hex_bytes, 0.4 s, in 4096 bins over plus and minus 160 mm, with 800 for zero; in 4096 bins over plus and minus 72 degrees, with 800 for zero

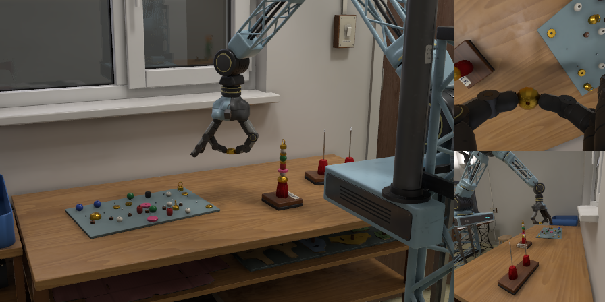R 11 470 1731, -1 100 0, -99 -1 17, 26, tips 0 -27 158, 30 107 171, 0 22 160, -30 101 174. Base. Camera 629, 0 26 97, 100 0 0

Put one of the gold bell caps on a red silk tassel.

4D44A270B7FF7FE862ED2800800800800800800800800800800800800800800800
